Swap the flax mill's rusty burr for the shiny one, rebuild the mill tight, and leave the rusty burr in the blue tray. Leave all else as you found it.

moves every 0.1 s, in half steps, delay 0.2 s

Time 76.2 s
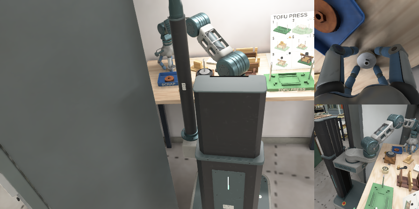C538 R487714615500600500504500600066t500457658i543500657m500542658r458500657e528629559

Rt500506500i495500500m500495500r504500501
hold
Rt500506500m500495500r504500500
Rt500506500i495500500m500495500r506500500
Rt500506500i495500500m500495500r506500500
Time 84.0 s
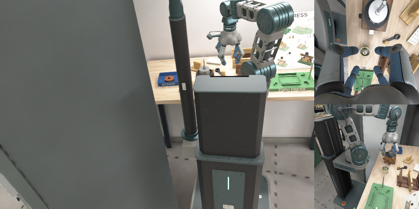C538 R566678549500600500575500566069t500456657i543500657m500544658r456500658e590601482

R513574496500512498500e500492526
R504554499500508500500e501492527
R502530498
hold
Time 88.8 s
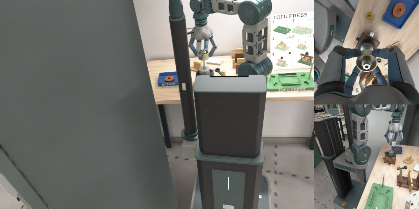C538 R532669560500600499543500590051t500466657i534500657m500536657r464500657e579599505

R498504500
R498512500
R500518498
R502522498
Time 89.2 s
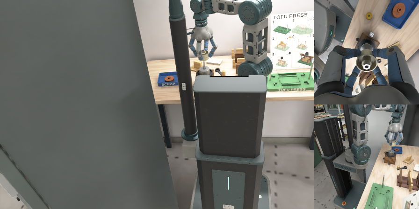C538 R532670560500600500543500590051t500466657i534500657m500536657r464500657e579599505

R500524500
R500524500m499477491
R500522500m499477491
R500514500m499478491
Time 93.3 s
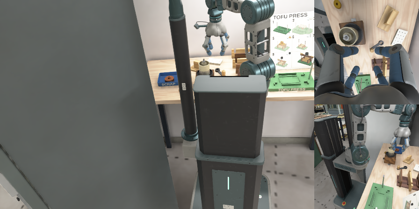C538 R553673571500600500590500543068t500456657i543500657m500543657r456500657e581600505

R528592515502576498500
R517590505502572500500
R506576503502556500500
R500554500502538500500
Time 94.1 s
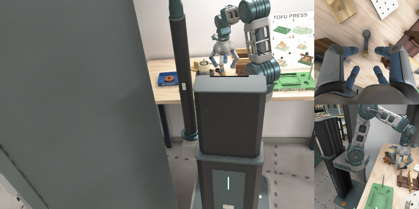C538 R562701576500600500593500464068t500456657i543500657m500543657r456500657e580603515

R500502500t500505500i495500500m500494500r506500500
R496514497500506500500t500511500i489500500m500488500r512500500
R496526497500512500500t500511500i489500500m500488500r512500500
R496534497t500511500i489500500m500488500r512500500
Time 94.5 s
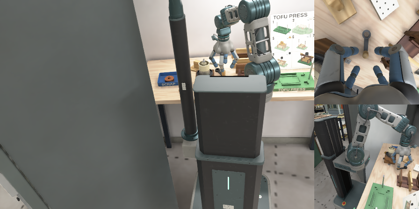C538 R562701576500600500593500463063t500459657i541500657m500541657r459500657e580603515

R496534497t500501500i499500500m500498500r502500500
R498530498t500505498i492500497m500491497r509500497
R500524500t500504500i496500500m500496500r504500500
R500514500t500503501i497500501
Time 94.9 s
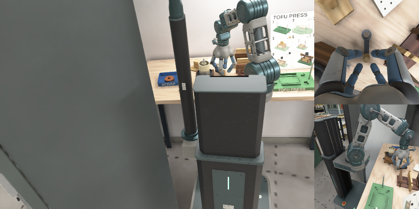C538 R561708576500600500591500459042t500469657i531500657m500530657r470500657e579604517

Rt500502501i499500501r501500501
Rt500502499i497500499m500496499r504500499
Rt500508497i488500495m500487495r513500495
Rt500501499i498500499m500497499r502500499
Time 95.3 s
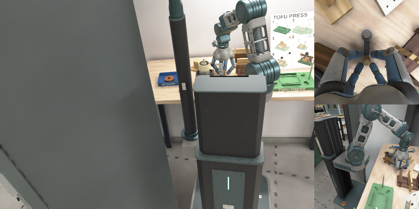C538 R561711576500600500591500459033t500473657i527500657m500525657r474500657e579604519

Rt500501502i500500502m500499502r501500502
Rt500500502i502500503m500501503r499500503
Rt500502501i499500502m500499502r501500502
Rt500505500i496500500m500496500r504500500
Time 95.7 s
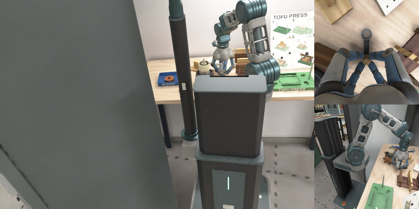C538 R561711575500600500591500459025t500476657i523500656m500520657r479500657e579604519

Rt500505500i495500500m500495500r505500500
Rt500505500i495500500m500495500r505500500
Rt500502499i497500499m500496498r503500498
Rt500509495i487500493m500485492r514500492
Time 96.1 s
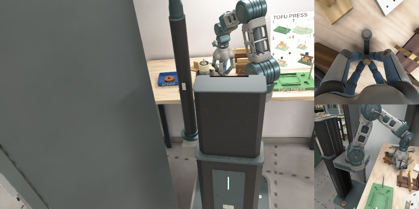C538 R561711576500600500591500459019t500480658i520500658m500518658r482500658e579604519

Rt500516490i476500485m500475484r524500484
R500496498t500519489i472500483m500471481r528500482
R500480498i473500483
R500462500500494500500
R500442500502480500500
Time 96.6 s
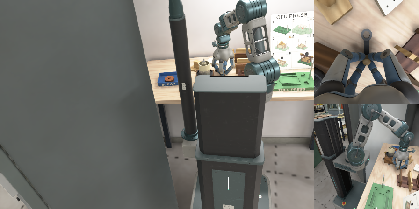C538 R561711575500600500591500459015t500482656i518500657m500516657r484500657e579604519

R500426500502464502500
R498412498500454502500
R497406495500450502500
R493404491499450504500
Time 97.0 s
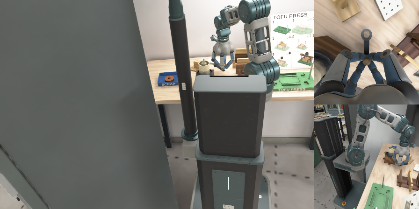C538 R561699575499600501596501472015t500482656i518500657m500516657r484500657e581602513

R492404486501450504500
R489406480502448502500
R482412473502448502500
R473426457502450502500
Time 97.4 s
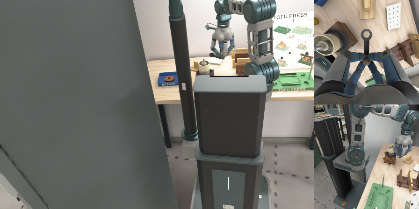C538 R560679573496600501600504509015t500482656i518500657m500516657r484500657e583600505

R467446444502450502500
R464478441502454502500
R468510450502462502500
R481530470500478502500
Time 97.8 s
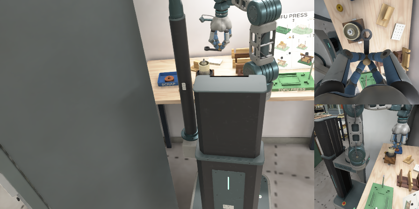C538 R555663565495600502589504545015t500482656i518500657m500516657r484500657e585599497

R494532489500492502500
R498520500
R500506500
hold
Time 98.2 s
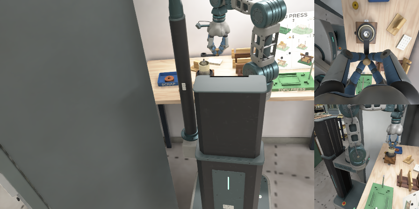C538 R550667558493600501579504561015t500482656i518500657m500516657r484500657e587599493

hold
R502512500500498500500
R504522501
R504526501
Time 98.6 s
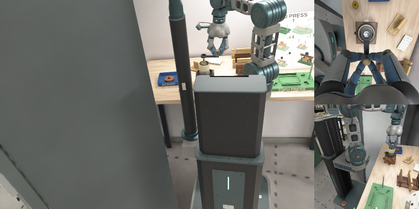C538 R550668558493600501579505561015t500482656i518500657m500516657r484500657e587599493

R502524500
R500518500
R500512500
R498506500
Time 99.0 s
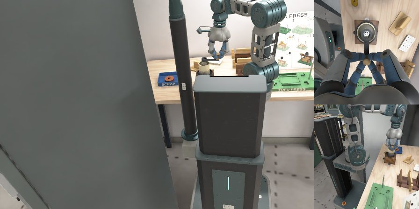C538 R551673558493600501579505561015t500482656i518500657m500516657r484500657e587599493

R496502499
R494500501
hold
R498502500
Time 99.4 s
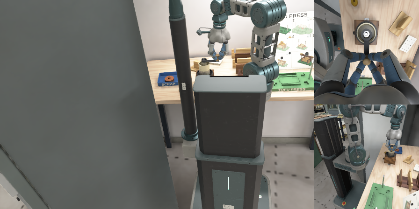C538 R550674558493600501579505561015t500482656i518500657m500516657r484500657e587599493

R498502500
R500506500
R500508500
R500508500
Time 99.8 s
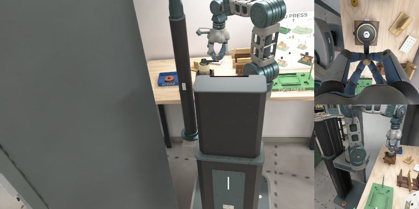C538 R550675558493600501579505561015t500482656i518500656m500516657r484500657e587599493

R500506500
hold
Rt500517491m500471481r526500484
hold
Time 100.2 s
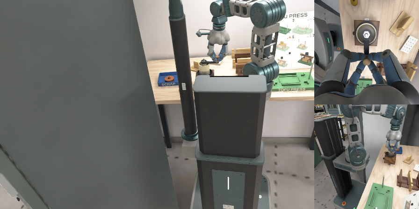C538 R550676558493600501579505561015t500482656i518500657m500516657r484500657e587599494

hold
Rt500509496i486500493m500484492r514500493
R500500500500498500500t500501500i501500500m500501500r501500500
Rt500498500i502500500m500502500r498500500
R500496500t500496500i504500500m500504500r496500500
R500478500t500490500i510500500m500512500r489500500
R496458499500498500500t500489500i510500500m500512500r488500500
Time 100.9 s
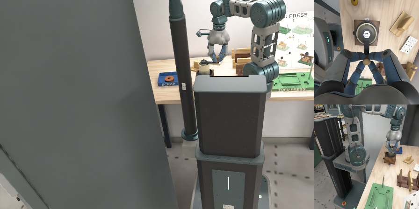C538 R550676558493600501578505562019t500480657i520500657m500518658r482500657e587599494

R476448496500480498500t500494500i506500500r491500500
R450450495502458498500m500503499r496500500
R422468493502438498500
R404488490503424496500
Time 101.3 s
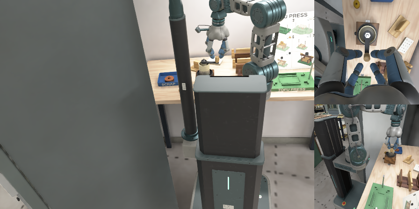C538 R548669557493600501575504566041t500470657i529500657m500529658r471500657e587599494

R396504488503420496500
R395514488505420497500
R401528487504420499500
R405540488502420498500
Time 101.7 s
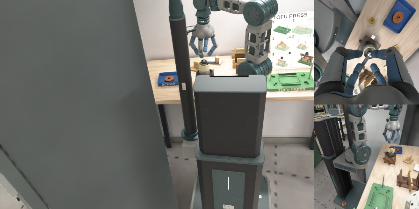C538 R529665555495600500532501595041t500470657i529500657m500530657r470500657e581599502

R415556489503420496500
R426570491503420496500
R444584492502420498500e447514527
R458594497500420500500
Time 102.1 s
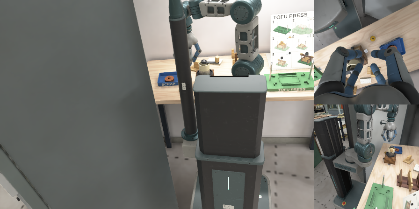C538 R509673552497600500473499596040t500470657i529500657m500530657r470500657e570599511

R474598496500420500500
R482596499500424500500
R492580499502442500500
R500558500502460500500
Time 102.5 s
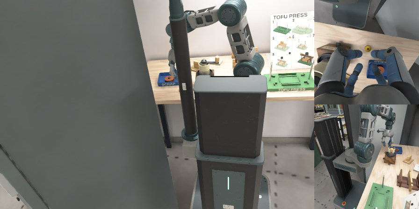C538 R499693551499600499424500564040t500470657i529500657m500530657r470500657e558602517

R500530500500480500500
R500510500500494500500
hold
hold
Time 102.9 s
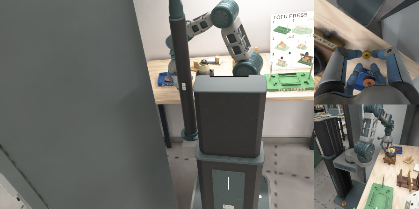C538 R498706551500600500407500537040t500470657i529500657m500530657r470500657e553605520

R502518502
R502538502
R502542500
R500532500
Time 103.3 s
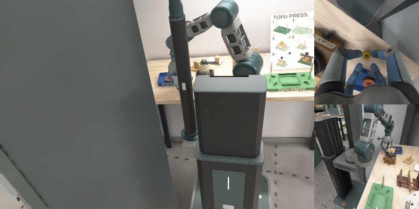C538 R498707551500600500407500536040t500470657i529500657m500530657r470500657e552605520

R500518500
hold
hold
hold
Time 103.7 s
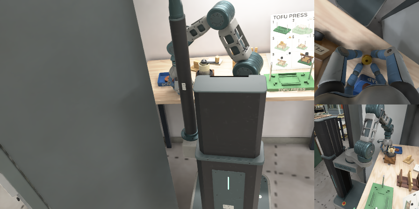C538 R498714551500600500407500537040t500470657i529500657m500530657r470500657e549607522

Rt500504500i496500500m500497500r505500500
R500500498
Rt500504500m500497500r505500500
Rt500504500i496500500m500497500r505500500
R500500500500498500500t500504500i496500500m500497500r505500500
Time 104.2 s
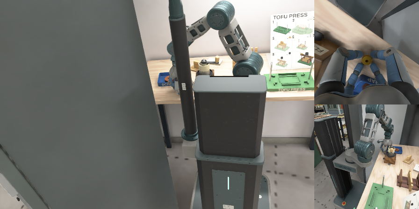C538 R498714551500600500407500537036t500473657i527500657m500528657r473500657e549607522

Rt500504501m500497501r505500500
R500500500500500500500t500504501i496500501m500497501r499500500
Rt500499500i501500500m500496500
Rt500504497i494500497m500494497r509500496
